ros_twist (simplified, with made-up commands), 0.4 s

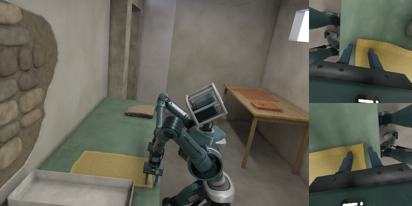R 312 -110 14, 7 0 -100, -100 0 -7, 43. L 315 134 15, 5 0 -100, 100 0 5, 43. Base. Camera 314 1239 866, 2 -95 -31, -99 -6 10

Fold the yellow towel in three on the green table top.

right_twist: {linear: {x: 0.012, y: 0.000, z: 0.000}, angular: {x: 0.00, y: -0.06, z: 0.00}}
right_gripper: {position: 0.033}
left_twist: {linear: {x: 0.014, y: -0.002, z: 0.002}, angular: {x: 0.00, y: -0.03, z: -0.01}}
left_gripper: {position: 0.032}
cmd_vel: {linear: {x: 0.000, y: 0.000}, angular: {z: 0.000}}
